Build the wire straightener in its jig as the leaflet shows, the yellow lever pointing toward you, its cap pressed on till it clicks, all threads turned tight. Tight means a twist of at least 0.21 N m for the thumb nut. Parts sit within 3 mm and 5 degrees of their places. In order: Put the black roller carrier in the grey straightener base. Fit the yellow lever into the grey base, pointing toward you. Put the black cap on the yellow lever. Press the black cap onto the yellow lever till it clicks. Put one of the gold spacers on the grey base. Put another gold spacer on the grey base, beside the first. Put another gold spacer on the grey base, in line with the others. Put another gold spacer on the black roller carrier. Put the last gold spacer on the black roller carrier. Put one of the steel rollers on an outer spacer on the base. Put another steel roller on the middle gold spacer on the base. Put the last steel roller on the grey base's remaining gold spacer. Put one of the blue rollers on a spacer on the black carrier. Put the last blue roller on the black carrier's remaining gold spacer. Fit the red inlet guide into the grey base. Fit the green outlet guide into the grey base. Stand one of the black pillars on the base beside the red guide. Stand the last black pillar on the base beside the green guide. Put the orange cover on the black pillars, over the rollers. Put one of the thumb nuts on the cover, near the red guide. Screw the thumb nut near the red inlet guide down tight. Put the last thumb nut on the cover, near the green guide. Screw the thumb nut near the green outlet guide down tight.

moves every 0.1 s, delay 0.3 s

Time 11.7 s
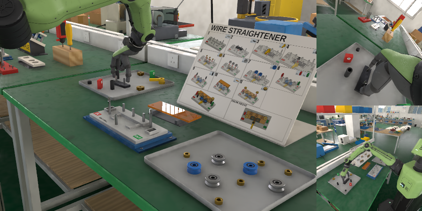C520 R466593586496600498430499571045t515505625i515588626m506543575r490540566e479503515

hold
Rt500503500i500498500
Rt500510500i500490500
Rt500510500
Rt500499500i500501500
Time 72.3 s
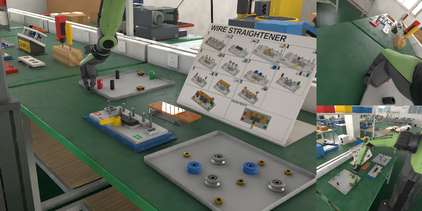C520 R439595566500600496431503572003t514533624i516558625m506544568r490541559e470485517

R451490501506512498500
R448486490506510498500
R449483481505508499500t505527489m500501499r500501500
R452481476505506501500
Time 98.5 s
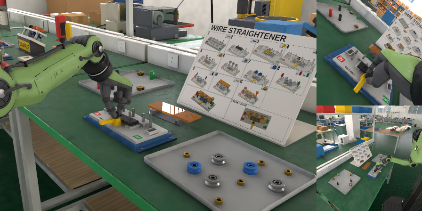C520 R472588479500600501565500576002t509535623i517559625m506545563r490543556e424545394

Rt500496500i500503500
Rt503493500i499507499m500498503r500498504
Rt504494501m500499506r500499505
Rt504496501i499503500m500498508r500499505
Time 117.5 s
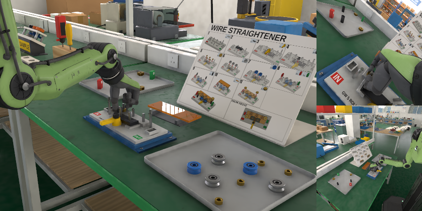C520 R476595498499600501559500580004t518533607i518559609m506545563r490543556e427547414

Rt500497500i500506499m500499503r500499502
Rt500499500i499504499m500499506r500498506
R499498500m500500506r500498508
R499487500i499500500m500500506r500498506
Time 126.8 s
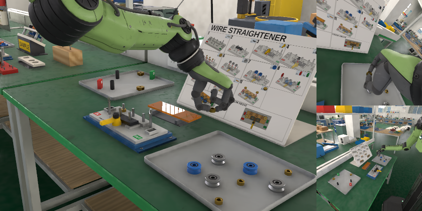C520 R533577452500600500600500504004t518533606i519559609m507545562r490544555e464511394

R463504526500483501500
R463504528501483501500
R462504528501483501500
R461504528500483501500
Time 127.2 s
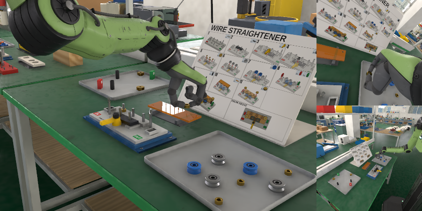C520 R518578462499600500596501529004t518533606i519559609m507545562r490544555e456515394

R460504528500483500500
R459504528501483500500
R458505528501484500500
R462508526501485500500
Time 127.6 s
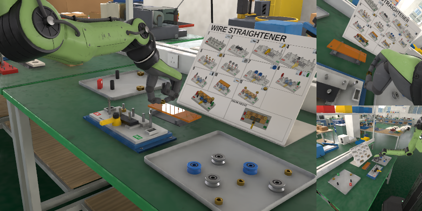C520 R503580474498600500586501551004t518533606i519559609m507545562r490544555e447519398

R469513523501487500500
R481517514500491499500
R492516506499495499500t500506497i502490494
R498510502
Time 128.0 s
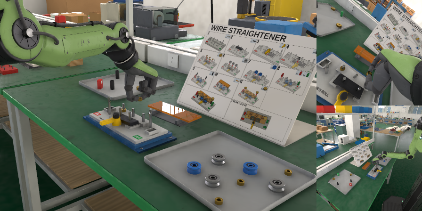C520 R489582484499600500574500568004t518533606i519559609m507545562r490544555e436523404

hold
R499500500500500500500
hold
hold
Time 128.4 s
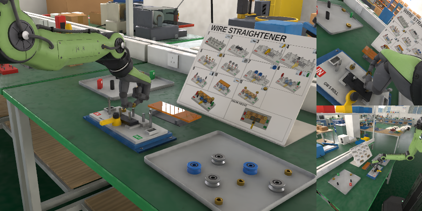C520 R485588488500600500567500574004t518533606i519559609m507545562r490544555e432524408

R499501500
hold
R499503500500499500500
R500504500
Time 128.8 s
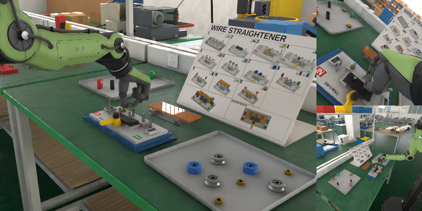C520 R484588488500600500567500574004t518533606i520559609m507545562r490544555e432524408

R500505500
R500505500
R500507499
R499508499500500500500
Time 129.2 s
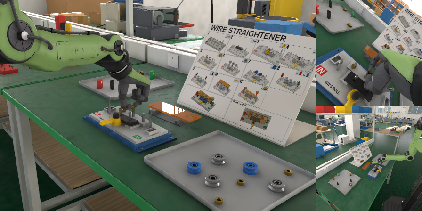C520 R484589488500600500566500575004t518533606i520559609m507545562r490544555e432524408

R499508499
R499506499
R499506499
R499506499
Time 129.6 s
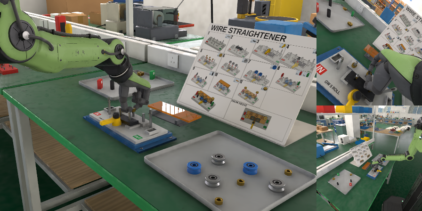C520 R484591488500600500566500575004t517533606i520559609m507545562r490544555e432524409

R499506499
R499506499500499500500
R499504499
hold
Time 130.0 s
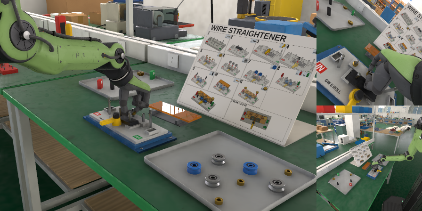C520 R484594488500600500566500575004t517533606i520559609m507545562r490544555e432524409

hold
R499500499t500503499i500495497
R499499499t500499500i500499500
Rt500498500i500501500
R499500499500500500500t500497500i500503500
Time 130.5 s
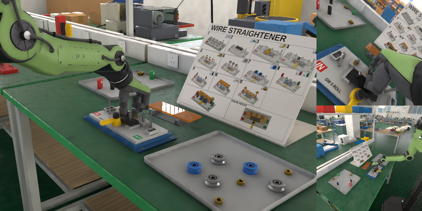C520 R484595488500600500566500575004t517533606i520559609m507545562r490544555e432524410

Rt500496500i500504499
R500500500i499506499m500499503r500499503
Rt500499500i499504499m500499507r500497506
Ri499502499m500498507r500497506
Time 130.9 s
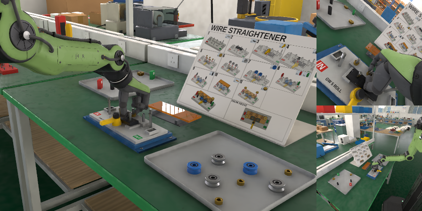C520 R484595488500600500566500575007t517531606i519561609m507545562r490544555e432524409

R500492500i499499500m500500506r500498506
R500479500500501500500i499499500m500500505r500499505
R504467496500504501500
R511460488501509502500
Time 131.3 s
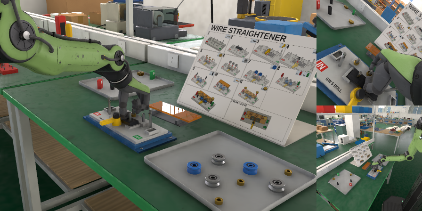C520 R484595488500600500566500575011t517529606i518566608m507543568r490541561e432524409

R519466477501513502500m499500501
R526481466500515501500
R531493460499517501500
R532498458499518501500
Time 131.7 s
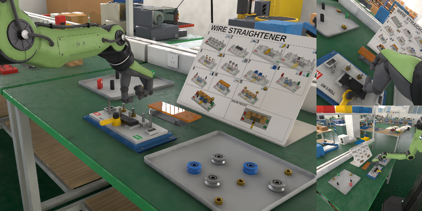C520 R487581485499600501572500569010t517529606i517565608m507543573r490540566e433523405

R532499458499517500500
R532500459499517500500
R531500459499518500500
R530499460499518499500
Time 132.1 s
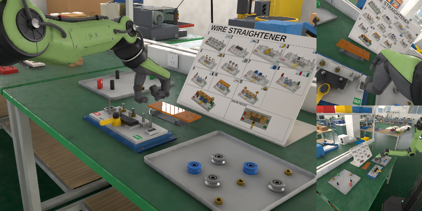C520 R497578470498600501585502552010t517529606i517565608m506543574r490540566e442519392

R529499461499517499500
R528500461499517499500
R528500461499517498500
R527499462500517498500
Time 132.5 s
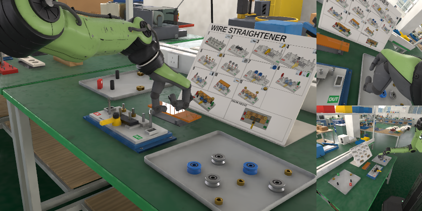C520 R511578451498600500596502526010t517529606i517565608m506543574r490540566e451513382

R527499462500517497500
R527500462499517497500
R528501462499517497500
R529501464499517496500
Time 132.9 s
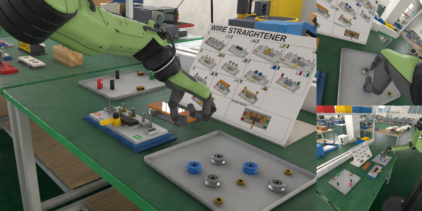C520 R522578435501600500600499502010t517529606i517565608m506543574r490540566e458506375

R530506464499517497500
R529514465499517498500
R523523471500516500500
R514530482501514503500
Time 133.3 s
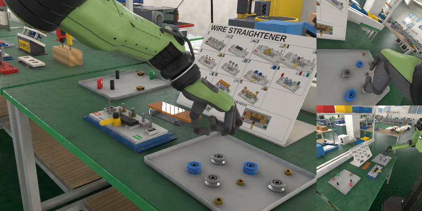C520 R533579419505600499597495477010t517529606i517565608m506543574r490540566e463501372

R505529492502511504500
R501523497502508503500
R500514499501505502500
hold
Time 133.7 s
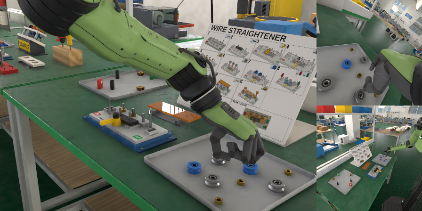C520 R541590408503600498590496456010t517529606i517565608m506543574r490540566e465504380

hold
hold
hold
R507507504501497501500t500497500i500502500
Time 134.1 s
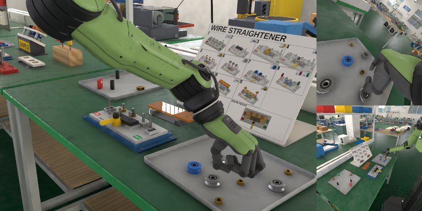C520 R541595408501600500587499451010t517529606i517565608m506543574r490540566e466507387

R513514508501494502500
R510518508501495502500t500498500
R504516503501498502500
R500510500501500501500
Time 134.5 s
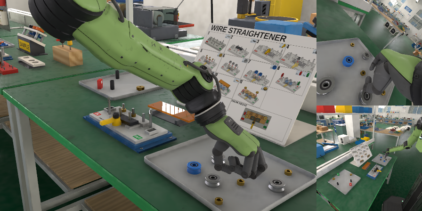C520 R542596408500600500588500452011t517528606i518566608m506543574r490540566e466507388

hold
hold
hold
Rt500504500i500496500
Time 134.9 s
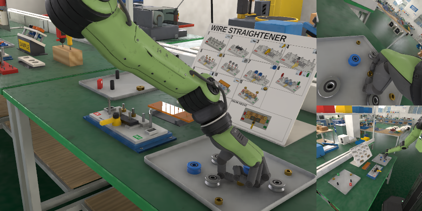C520 R544603411497600502590503456014t517526606i518567607m506543574r490540566e469508398

Rt500505500i500495500
hold
Ri500495500
Rt500502500i500495500
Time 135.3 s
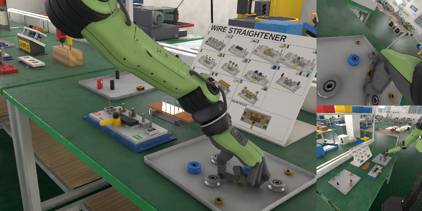C520 R544603410497600502590503456011t517528606i518565608m506543574r490540566e469508398

Rt500502500i501495500
Ri500499500
Rt500501499i500498499
Rt501504497i501495497m501500498r500501498
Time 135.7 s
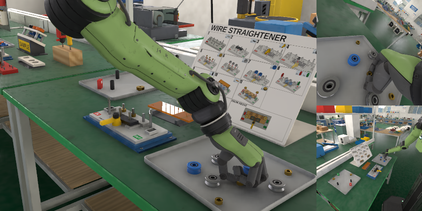C520 R544603410498600502590503456005t517532606i518560608m506543574r490540566e469508398

Rt501506497i501492496m501500497r500500497
Ri501493496m500500497r500500497
Rt501507497i502491496m500500497r500500497
Rm500500497r500500497
Rt500507497m500500497r500500497
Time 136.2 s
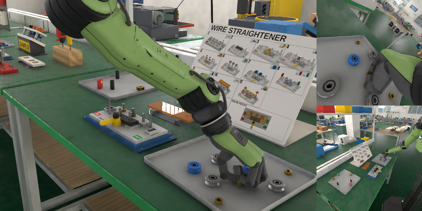C520 R544603410497600502590503456003t518533606i518559608m507543572r490540564e469508398

Rm500500497r500501497
R500499500
R500491499499496498500m500500497r500501498
R499482499498492497500
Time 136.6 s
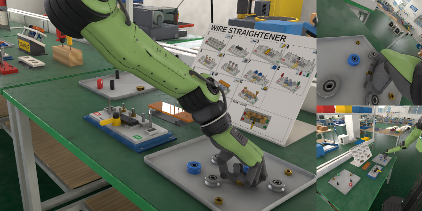C520 R544603410498600502590503456003t518533606i519559608m507543568r490540560e469508398

R494478497498488496500m500501498r500501498
R488480495499485496500
R483485494499483497500
R480489494500482499500m500501499r500501500
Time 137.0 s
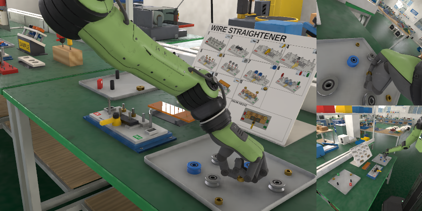C520 R544599410500600500592500461003t518533606i519559608m506543565r490541557e467508392

R478492493500482500500
R478493492500483500500
R478493491500483501500
R479493490500482501500
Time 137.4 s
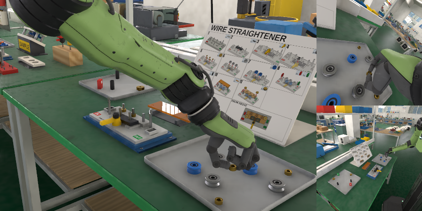C520 R538592408504600499598496483003t518533606i519559609m506544563r490543556e463503375

R480492490500482501500
R481492491500483502500
R482492492500483502500
R483492493500483502500
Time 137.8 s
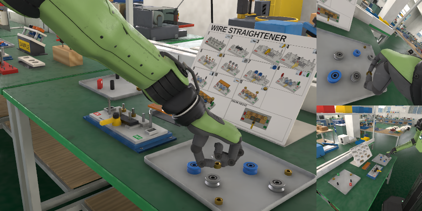C520 R530588404504600499600496509004t518533606i519559609m506545563r490543556e461495362

R484492493500483502500
R485492494500482502500
R485493494499482502500
R486493495499483502500
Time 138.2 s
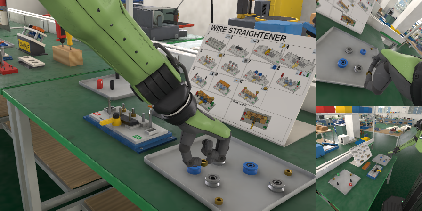C520 R522585401502600500594499533004t518533606i519559609m506545563r490543556e463485355

R486494495500483502500t501506498
R487494495501483502500
R488495494501483502500
R487495493501483502500
